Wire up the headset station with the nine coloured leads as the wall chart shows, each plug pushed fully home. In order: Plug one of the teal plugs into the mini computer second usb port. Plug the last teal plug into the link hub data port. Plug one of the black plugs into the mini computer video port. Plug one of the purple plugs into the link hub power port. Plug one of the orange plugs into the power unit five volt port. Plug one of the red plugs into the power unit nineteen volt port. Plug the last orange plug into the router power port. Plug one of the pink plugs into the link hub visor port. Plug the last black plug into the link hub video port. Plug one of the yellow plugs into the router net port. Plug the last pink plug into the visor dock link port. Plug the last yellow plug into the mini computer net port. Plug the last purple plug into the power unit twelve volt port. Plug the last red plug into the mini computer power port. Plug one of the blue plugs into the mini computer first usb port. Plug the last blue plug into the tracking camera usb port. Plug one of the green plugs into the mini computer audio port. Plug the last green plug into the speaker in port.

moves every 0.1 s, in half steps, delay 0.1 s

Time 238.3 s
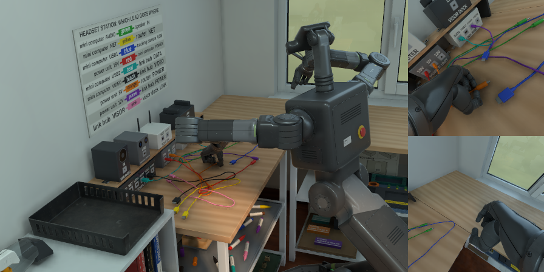C523 R589662769460591508520500598006t517532607i518562608m507543574r490540566l479539560e677639758 L500730720513599511563500423000t518464606i519442608m506457574r490460566l478461559e478652629

Lt500499500i500505500
Lt500498498i501504498l501500500
Lt502488492i503512491m500500498r500500498l501500498
Lt503478484i505520483m500500497r500500497
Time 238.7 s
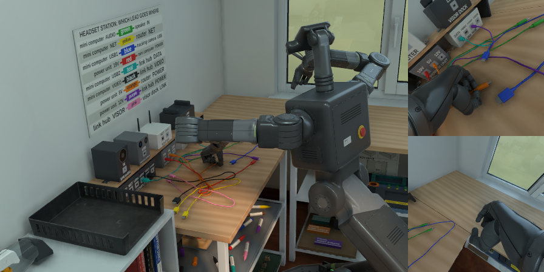C523 R589662769460591508520500598006t517532607i518562608m507543574r490540566l479539560e677639758 L500730720513599511563500423000t518464607i519445608m506457574r490460566l478461559e478652629

Lt504474481i506524480m500500497l501500497
Li506523482m500500497r500500497
Lt503478486i504519486m500500497r500500497l501499498
Lt503481489i504517489m500500497l500500498
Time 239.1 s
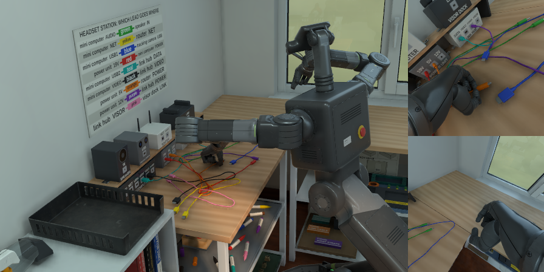C523 R589662769460591508520500598006t517532607i518562608m507543574r490540566l479539560e677639758 L500730720513599511563500423000t517462605i519448606m506457570r490460562l479461556e478652629

Lt502485491i503514491m500500497r500500497l500500498
Lt502486492i502513492m500500497l500500498
Li503513492m500500497r500499497l500499498
L500492498
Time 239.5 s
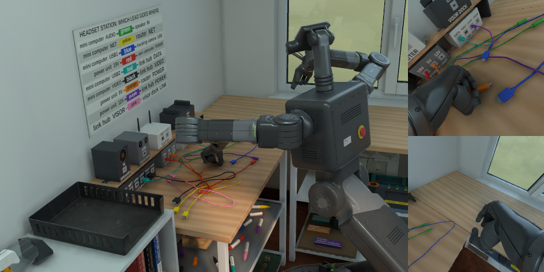C523 R589662769460591508520500598006t517532607i518562608m507543574r490540566l479539560e677639758 L500730720513599511563500423000t517462606i520448607m506456566r490460559l479460553e478652629

L500486498m500499498r500499498l500499498
L500476498e500478502
L500466498
L498460498500494498500m500499499r499499499l500499499
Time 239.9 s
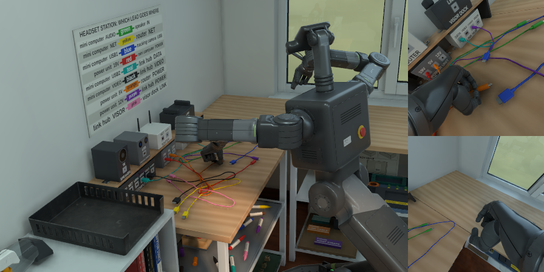C523 R589662769460591508520500598006t517532607i518562608m507543574r490540566l479539560e677639758 L500727720513599511564500423000t517463606i519448607m506456564r491459557l479459551e478648629

L496458496498486498500
L494458496498476496500
L492458497500468494500r500498499
L488464497500464494500
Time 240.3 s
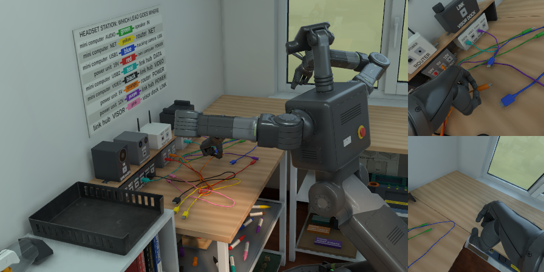C523 R589662769460591508520500598006t517532607i518562608m507543574r490540566l479539560e677639758 L499719720514598512572499431000t517463606i519448607m506455563r490458556l478458551e478644629

L486466499500462494500
L486470499500460494500
L484472499500458494500
L482476497500458494500
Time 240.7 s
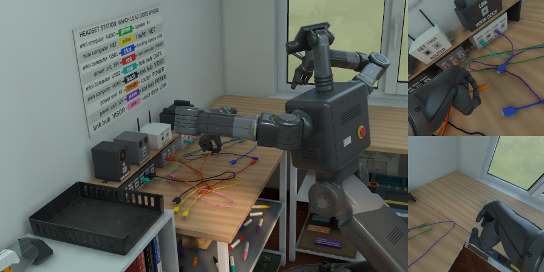C523 R589662769460591508520500598006t517532607i518562608m507543574r490540566l479539560e677639758 L497713720514598516588495452000t517463606i519448607m506455563r490457556l478458551e479642632

L482476497501458492500
L484480497503460492500
L482480499502460494500
L482482499502460494500
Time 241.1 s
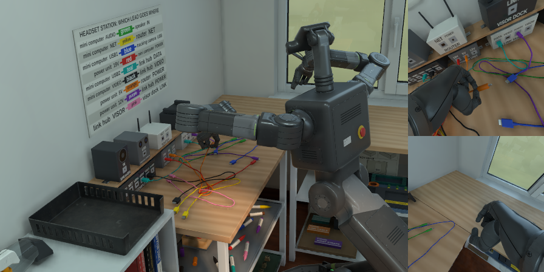C523 R589662769460591508520500598006t517532607i518562608m507543574r490540566l479539560e677639758 L493709720514597522597491478000t517463606i519448607m506455563r490457556l478458551e480642634

L482482499504458494500
L482482499504458494500
L480484499504458496500
L480486499504460496500e509492519
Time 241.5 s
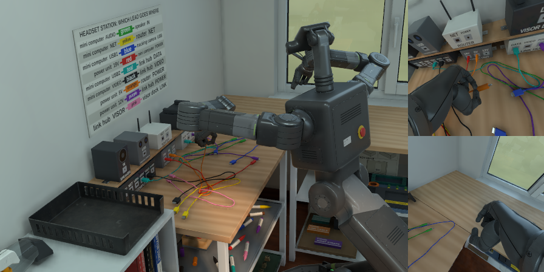C523 R589662769460591508520500598006t517532607i518562608m507543574r490540566l479539560e677639758 L489706721510596528599487507000t517463606i519448607m506455563r490457556l478458551e481641637

L480488499504460496500
L478486500504460496500
L478486500506458496500
L478488500506458496500
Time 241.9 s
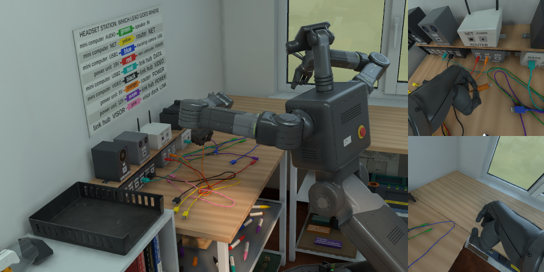C523 R589662769460591508520500598006t517532607i518562608m507543574r490540566l479539560e677639758 L485703721505594533593484533000t517463606i519448607m506455563r490457556l478458551e482641641

L478490500506458496500
L478490502506460498500
L476490500506458498500
L474492502506458498500
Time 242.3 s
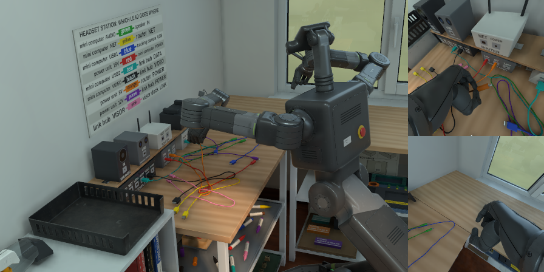C523 R589662769460591508520500598006t517532607i518562608m507543574r490540566l479539560e677639758 L481702722497593536581481555000t517463606i519448607m506455563r490457556l478458551e483641644

L474494502506458498500
L472494504508460501500
L472494504508460501500
L468496504508458501500
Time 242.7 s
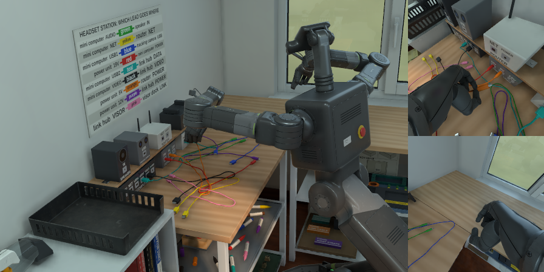C523 R589662769460591508520500598006t517532607i518562608m507543574r490540566l479539560e677639758 L475701723487591538563477575000t517463606i519448607m506455563r490457556l478458551e485643647

L465498505506458500500
L463502507506464500500
L461502509506470502500
L459506511504482502500
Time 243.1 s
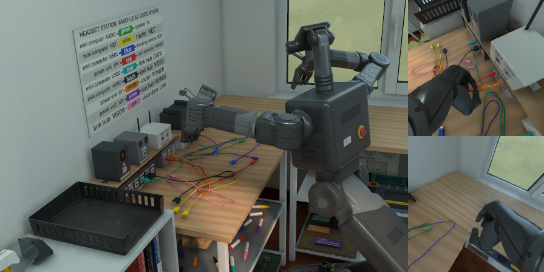C523 R589662769460591508520500598006t517532607i518562608m507543574r490540566l479539560e677639758 L467701725476590537538474589000t517463606i519448607m506455563r490457556l478458551e489645653

L461508511
L471508508
L484502505
hold
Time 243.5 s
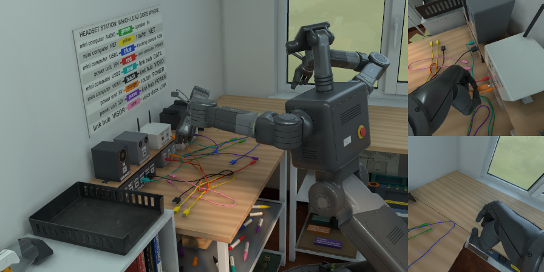C523 R589662769460591508520500598006t517532607i518562608m507543574r490540566l479539560e677639758 L460703727473589536533473591000t516463606i519448607m506455563r490457556l478458551e491646656

L496496498
hold
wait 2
L496498498
L492496497
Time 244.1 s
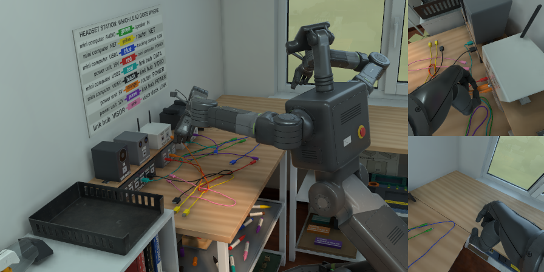C523 R589662769460591508520500598006t517532607i518562608m507543574r490540566l479539560e677639758 L459703727473589537533473590000t516463606i519448607m506455563r490457556l478458551e491646656

L492496499
L494498500
L494498500
L494498500
